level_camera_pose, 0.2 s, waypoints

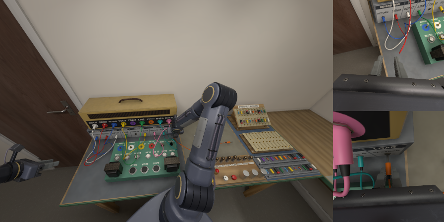R 56 697 525, -4 93 38, 100 0 10, 13. L -564 555 246, 15 80 59, 97 0 -24, 28. Base. Head -40 41. Camera 760, 0 66 75, 100 0 0
R514674381496593538600500510013 L359639311515580559597500476028 B500500500 E500500

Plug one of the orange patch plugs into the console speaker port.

R514675382496590543600500509000
